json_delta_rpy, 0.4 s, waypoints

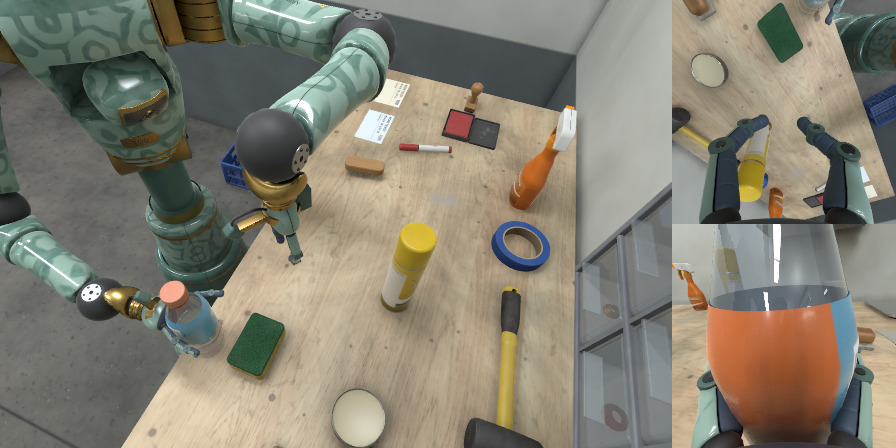R 402 22 103, 56 83 -2, 83 -56 0, 83, tips 0 -49 97, 0 48 97. L 413 160 254, 0 0 -100, -99 -14 0, 22, tips 0 16 96, 0 -17 97. Camera 671 103 662, -53 26 -81, 39 92 4

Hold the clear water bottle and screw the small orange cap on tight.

{"right": {"position": {"x": -8.2, "y": -11.7, "z": 0.2}, "thumb": {"thumb_x": 0.0, "thumb_y": 0.1, "thumb_z": -0.6}, "index": {"index_x": 0.0, "index_y": 0.6, "index_z": -0.1}}, "left": {"position": {"x": 14.6, "y": 98.5, "z": 11.0}, "rotation": {"roll": -0.2, "pitch": 0.1, "yaw": 5.6}, "grip": 0.10, "thumb": {"thumb_x": 0.0, "thumb_y": -7.9, "thumb_z": 0.0}, "index": {"index_x": 0.0, "index_y": 7.7, "index_z": 0.0}}}
